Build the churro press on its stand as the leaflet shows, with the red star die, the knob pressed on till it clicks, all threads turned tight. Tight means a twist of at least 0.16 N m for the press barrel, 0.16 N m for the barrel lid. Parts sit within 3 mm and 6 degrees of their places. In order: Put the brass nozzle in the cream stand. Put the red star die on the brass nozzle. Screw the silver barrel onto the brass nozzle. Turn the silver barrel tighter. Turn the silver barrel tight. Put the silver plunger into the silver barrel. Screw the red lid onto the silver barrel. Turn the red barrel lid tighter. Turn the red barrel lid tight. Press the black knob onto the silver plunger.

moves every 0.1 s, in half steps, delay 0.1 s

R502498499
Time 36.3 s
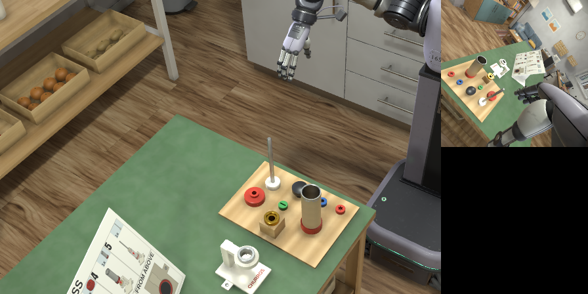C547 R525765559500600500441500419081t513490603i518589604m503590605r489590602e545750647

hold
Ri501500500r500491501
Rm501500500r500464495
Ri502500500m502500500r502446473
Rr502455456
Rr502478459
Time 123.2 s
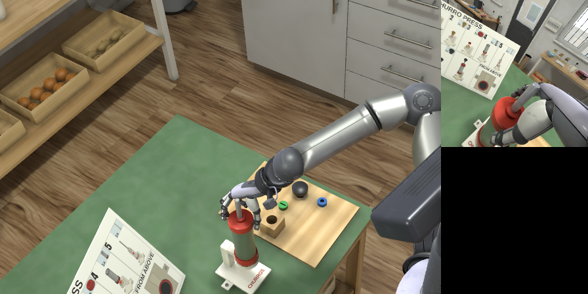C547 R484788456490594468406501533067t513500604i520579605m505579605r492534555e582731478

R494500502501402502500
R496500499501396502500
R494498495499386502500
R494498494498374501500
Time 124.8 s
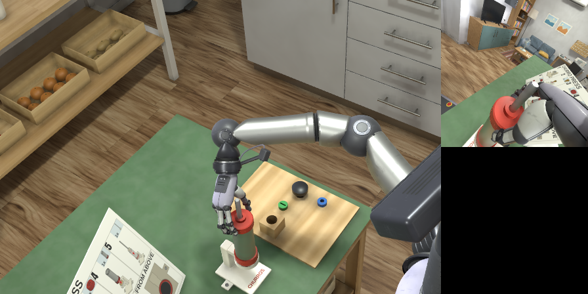C547 R483788456530594483452500412058t513504604i520575605m505574605r492534555e552748477

Rt500502500i500496500m500495500
Rt499500500i500496500m500495500
Rt500502500i500501500m500499500
R501498498500504500500t500512500i500496500m500496499r500500499
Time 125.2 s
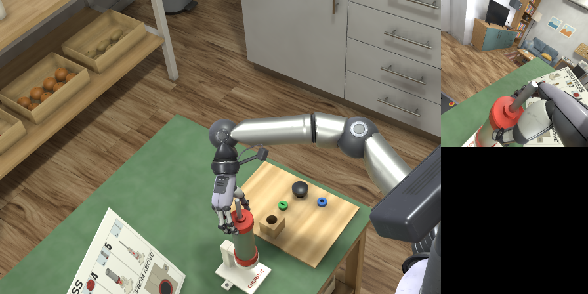C547 R483788456531594483453500412055t513504604i520572605m505572605r492534555e551748476

R502498499500524500500t501523498i499492500m500491499r500500498
R504498499502550501500t501528496i499487499m500487498
R504500501502588501500r500500498
R506500500502616501500t502527495i499486499m500486497r500500498
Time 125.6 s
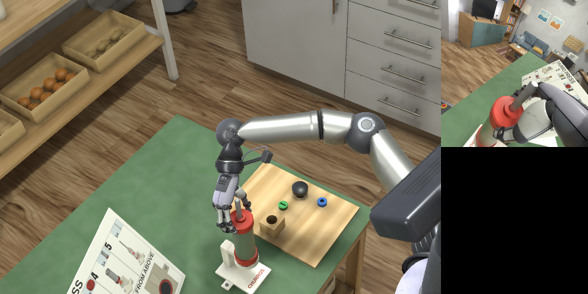C547 R483788457527594479437501422052t513507605i520572605m505572605r492534553e555747479

R506498500499626502500r500500498e623476527
R506498500499624502500r500500498
R505498496499612502500r500500498
R505498494499602502500
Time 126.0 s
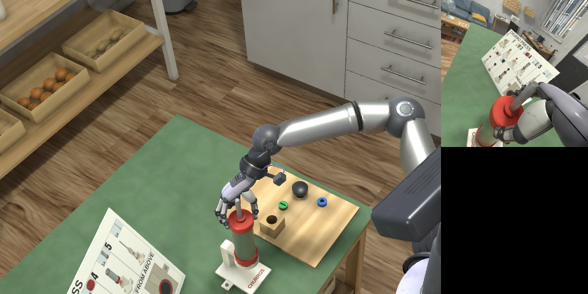C547 R483788457505594467401501486052t513507604i521571605m505572605r492534551e575742483

R505498494498594501500r500500498
R505498494498590501500
R505498494500588500500e484390419
R505500494500588500500r500501499e474424437
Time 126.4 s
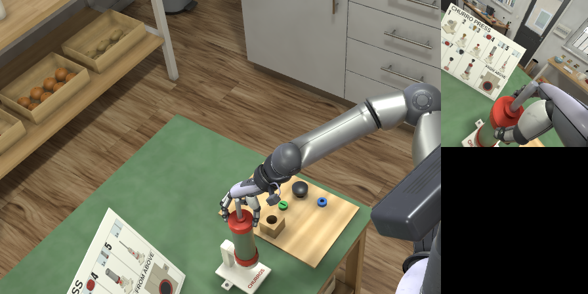C547 R484788456484594470412500548052t512508604i520572606m505572605r492534549e581722473

R503500495502594499500e462464464
R502498493502612499500e436472461
R502498493502630501500
R500498492502640501500t504526495m499485497r499501499
